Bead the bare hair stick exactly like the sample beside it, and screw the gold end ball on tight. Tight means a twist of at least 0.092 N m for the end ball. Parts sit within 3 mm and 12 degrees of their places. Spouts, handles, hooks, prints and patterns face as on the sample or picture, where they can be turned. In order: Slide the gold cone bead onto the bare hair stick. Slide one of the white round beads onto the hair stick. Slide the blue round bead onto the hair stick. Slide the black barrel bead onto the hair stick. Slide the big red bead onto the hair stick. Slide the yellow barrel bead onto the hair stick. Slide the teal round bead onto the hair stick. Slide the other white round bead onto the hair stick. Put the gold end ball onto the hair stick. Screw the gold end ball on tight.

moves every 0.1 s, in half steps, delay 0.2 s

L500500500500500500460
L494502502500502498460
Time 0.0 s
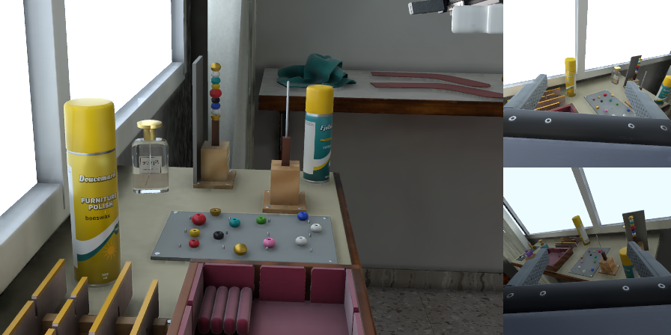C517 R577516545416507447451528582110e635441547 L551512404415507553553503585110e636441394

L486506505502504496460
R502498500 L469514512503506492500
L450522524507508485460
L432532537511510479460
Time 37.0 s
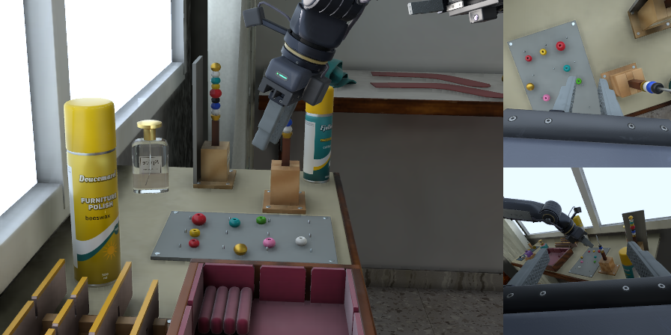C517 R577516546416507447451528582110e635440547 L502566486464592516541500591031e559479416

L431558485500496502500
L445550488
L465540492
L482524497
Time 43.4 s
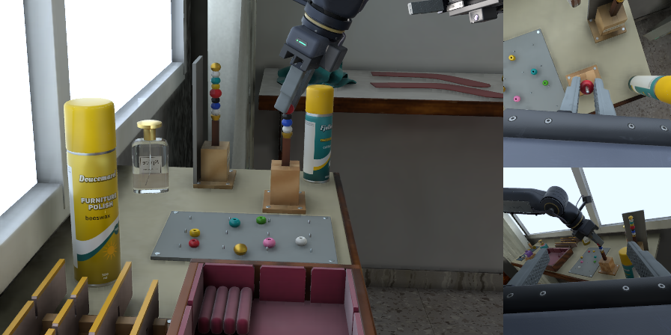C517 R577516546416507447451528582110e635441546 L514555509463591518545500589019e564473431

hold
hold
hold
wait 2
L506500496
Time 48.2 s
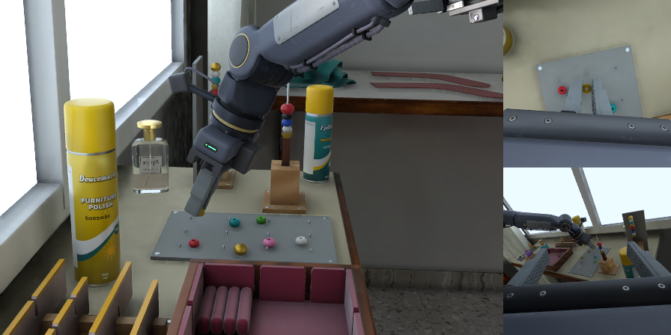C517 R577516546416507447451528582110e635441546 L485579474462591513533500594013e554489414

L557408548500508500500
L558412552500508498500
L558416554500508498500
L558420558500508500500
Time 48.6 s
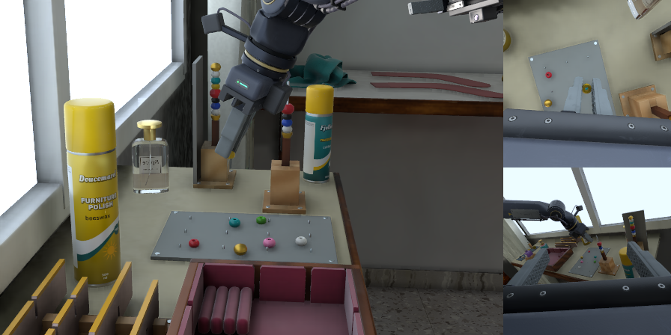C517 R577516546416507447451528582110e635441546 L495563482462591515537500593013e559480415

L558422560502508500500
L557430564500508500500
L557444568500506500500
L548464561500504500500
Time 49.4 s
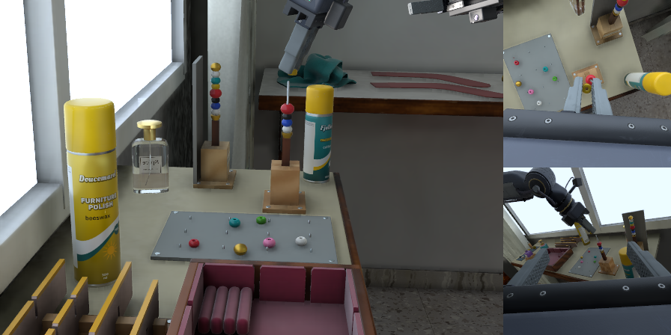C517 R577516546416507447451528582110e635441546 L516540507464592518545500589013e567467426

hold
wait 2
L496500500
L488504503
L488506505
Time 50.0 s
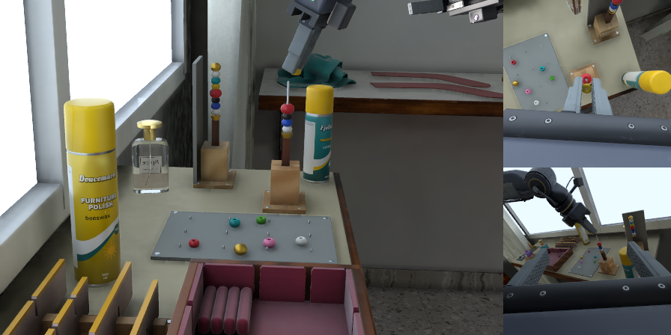C517 R577516546416507447451528582110e635441546 L516540508464592518545500589013e567467427

L492508503
L498508500
L500512498
L502516498
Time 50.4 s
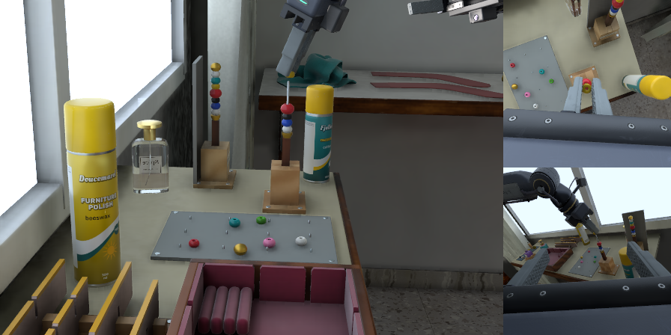C517 R577516546416507447451528582110e635441546 L514542509464592518545500589013e566469429

L502520498
L502530498
L502536498
L502530498
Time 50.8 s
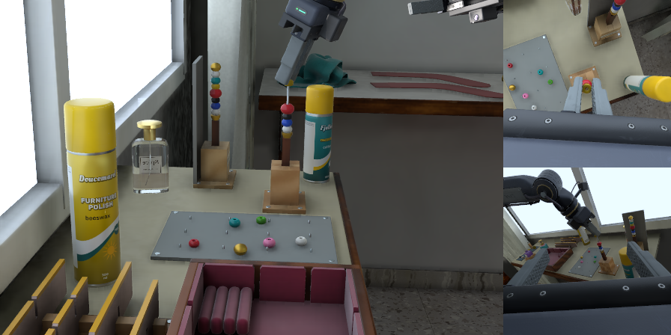C517 R577516546416507447451528582110e635441546 L514545509464592518545500589013e565470429

L502516500
L502506498
L502500498
hold
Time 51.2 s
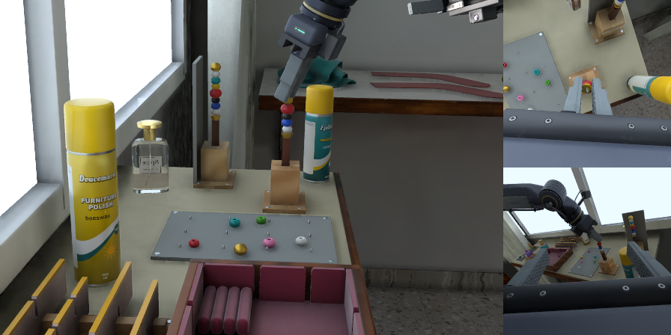C517 R577516546416507447451528582110e635441546 L514551509464592518545500589013e564472430

hold
L502498500500500500516
hold
hold
hold
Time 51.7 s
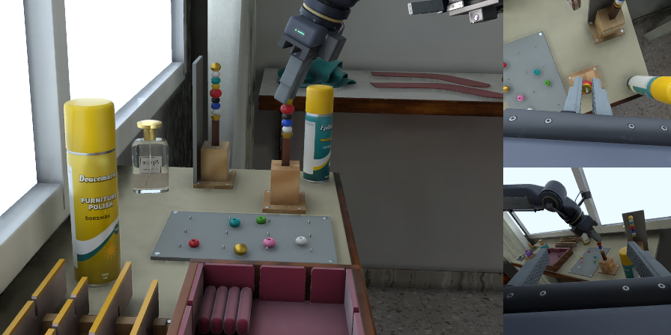C517 R577516546416507447451528582110e635441546 L514552509464592518545500589013e564472430

hold
hold
L508498495
L517500491
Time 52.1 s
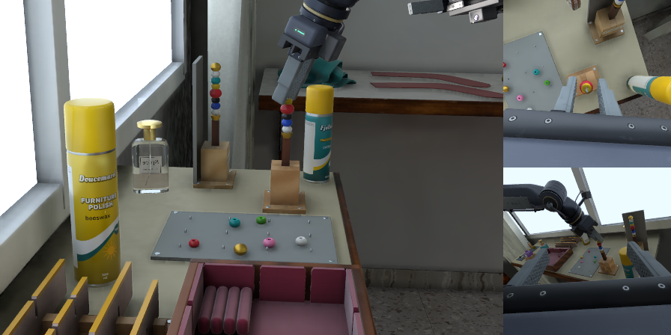C517 R577516546416507447451528582110e635441546 L514552509464592518545500589029e564472430

L529506480
L542514467
L535526451500498500497
L510540441
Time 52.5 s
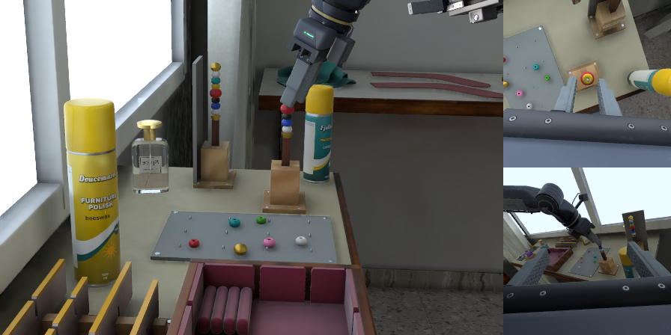C517 R577516546416507447451528582110e635441546 L518553506464592518545500589029e565471429

L478552435500498498500
L453560435500496498500
L436566438
L430564447500496500500
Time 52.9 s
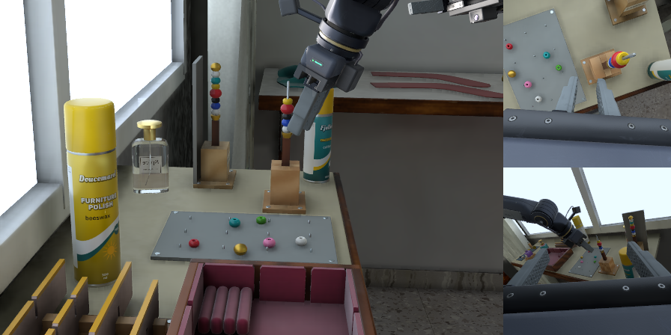C517 R577516546416507447451528582110e635441546 L516564493464592517543500590026e564471420

L429564453500496500500
L435558462500496500500
L448552470
L465542480
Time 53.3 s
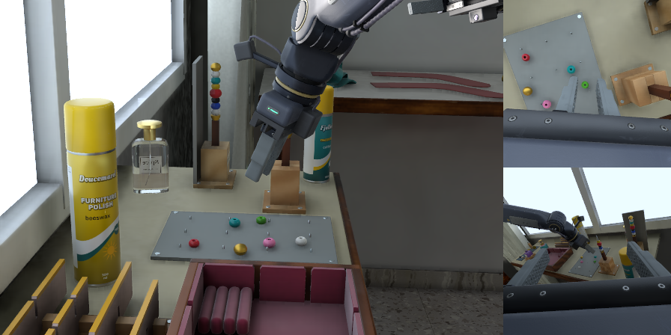C517 R577516546416507447451528582110e635441546 L501578483465592516541500591026e557482417

L481528489
hold
L500500500
L502498500
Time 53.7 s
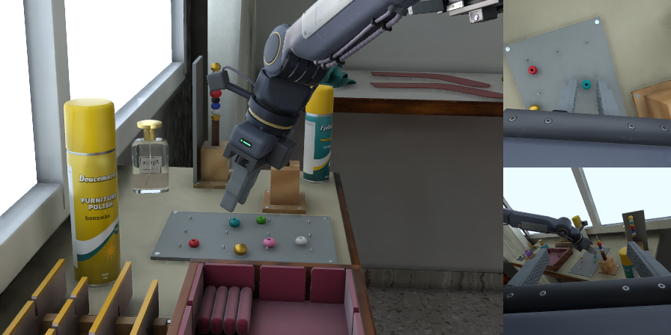C517 R577516546416507447451528582110e635441546 L496584480465592515540500592026e554488417

hold
hold
L502504500
L502512500
L500520498
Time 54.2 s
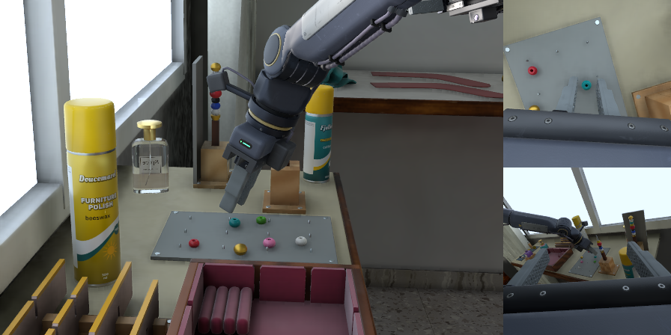C517 R577516546416507447451528582110e635441546 L496585480464592515540500592026e554488417

L500526498
L502524498
L502516500
hold
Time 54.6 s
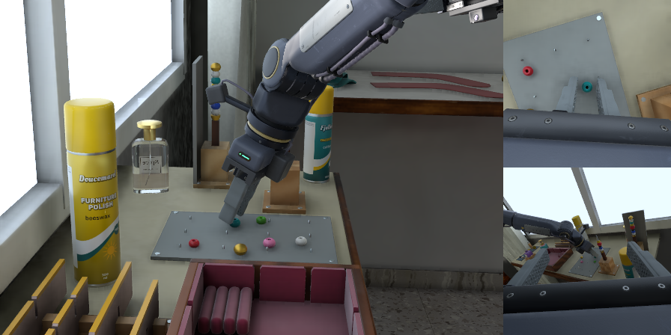C517 R577516546416507447451528582110e635441546 L495590480464592515540500592026e553491418

hold
L502498498
L502498498500500500474
hold
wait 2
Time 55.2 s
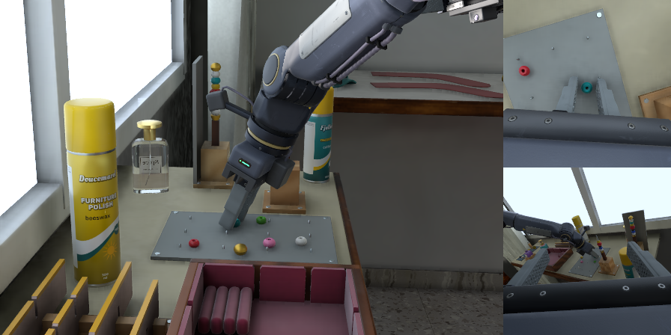C517 R577516546416507447451528582110e635441546 L495591480464592515540500592026e553492418

hold
hold
L502494500
L502484500
L504468502
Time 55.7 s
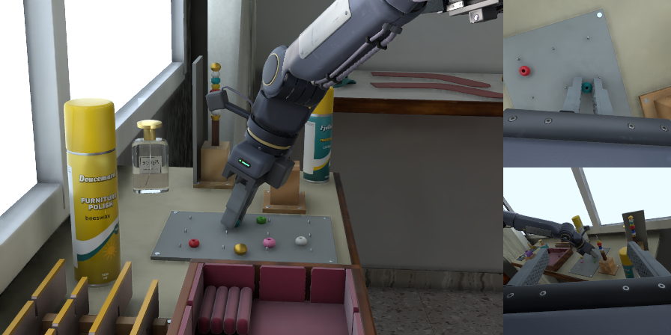C517 R577516546416507447451528582110e635441546 L495591480464592515540500592015e553492418

L508448503
L515430511
L523416518500502500500
L532408526
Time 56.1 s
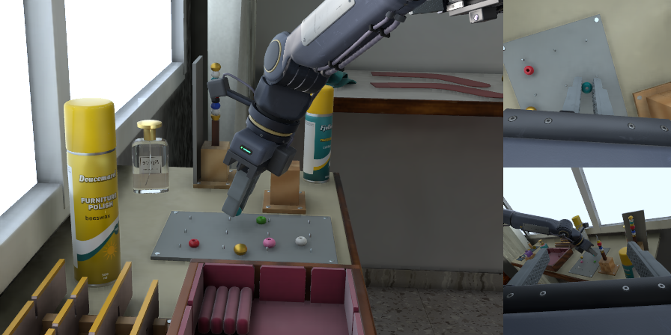C517 R577516546416507447451528582110e635441546 L496585481464592516540500592015e554488417

L534406528500502500500
L536404534500504500500
L537408536
L537412542500504500500
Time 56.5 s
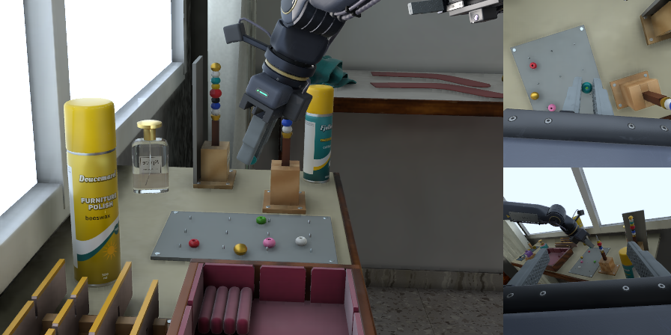C517 R577516546416507447451528582110e635441546 L502566486464592516541500591015e560478416

L537418546
L538426554500504500500
L538444560
L532468554
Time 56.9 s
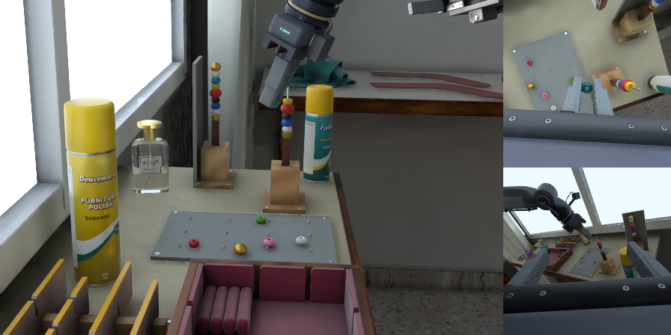C517 R577516546416507447451528582110e635441546 L509548495465592517544500590015e565470419

L527488542
L518498525
L511500509
hold
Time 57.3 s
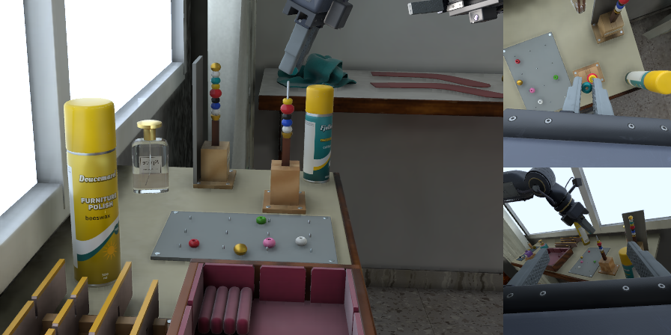C517 R577516546416507447451528582110e635441546 L516540506465592517545501589015e567467426

L502500498
hold
hold
hold
L494500500
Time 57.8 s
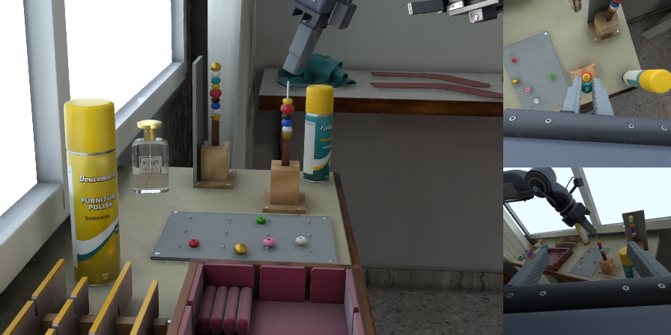C517 R577516546416507447451528582110e635441546 L517540507465592517545500589015e567467427

L488502505
L488506505
L492508503
L498510500
L500512498
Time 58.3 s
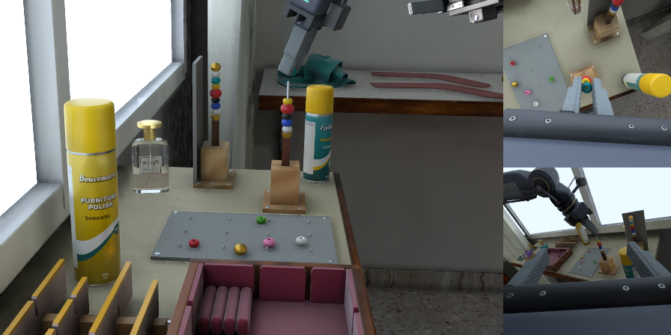C517 R577516546416507447451528582110e635441546 L515541509465592517545500589015e566469429

L502512498
L502514498
L502522498
L502528498
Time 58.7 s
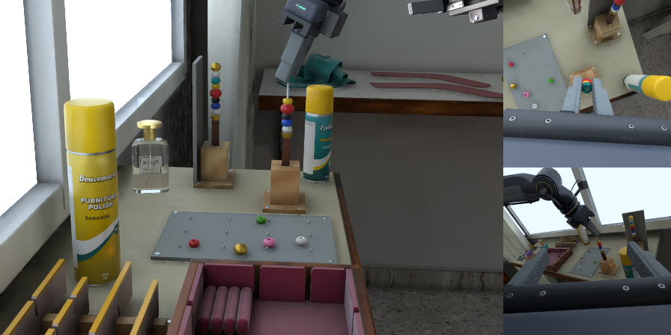C517 R577516546416507447451528582110e635441546 L514544509465592517545500589015e565470429

L502522498
L502512498
hold
hold
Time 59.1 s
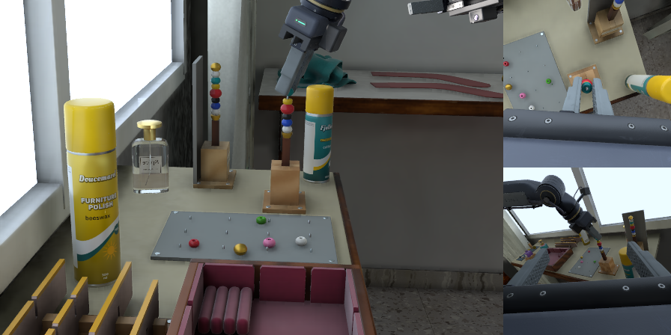C517 R577516546416507447451528582110e635441546 L514549509465592517545500589015e564472430

hold
L502498498500502500516
hold
hold
hold
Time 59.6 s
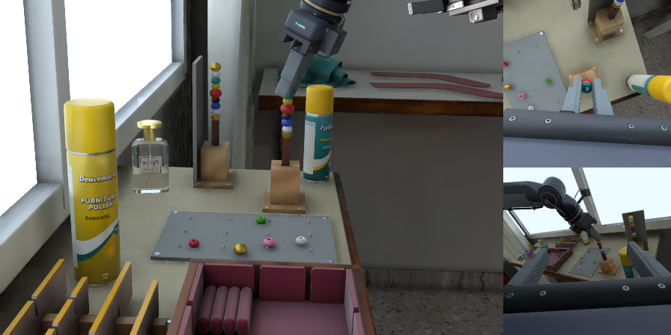C517 R577516546416507447451528582110e635441546 L514550509465592517545500589015e564472430

hold
hold
L508500497
L516504493
L529514482500498500500
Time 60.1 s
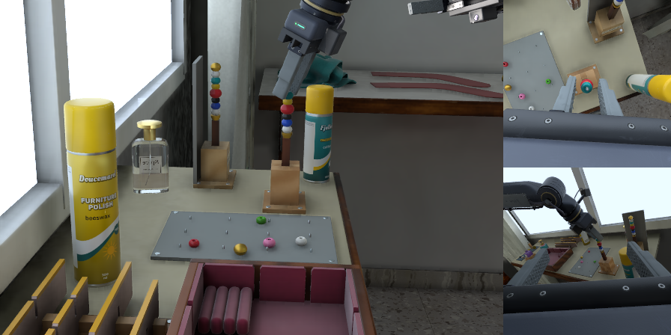C517 R577516546416507447451528582110e635441546 L515550509465592517545500589031e564472430

L542524465
L546536445500496498495
L539548423500496498500
L522554410500494498500e511486453
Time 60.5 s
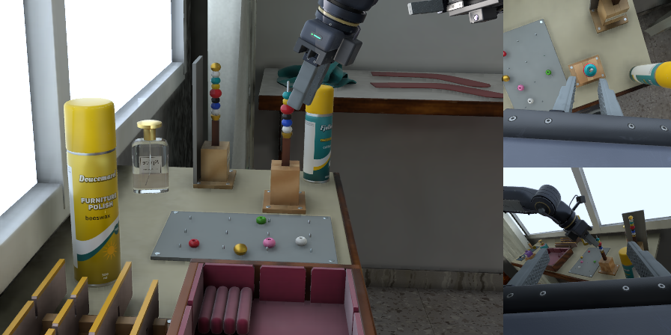C517 R577516546416507447451528582110e635441546 L521554504465592517545500589031e566469427

L505556403500494498500e507494453
L489556405500494496500
L481560405498494496500
L478560413498494498500
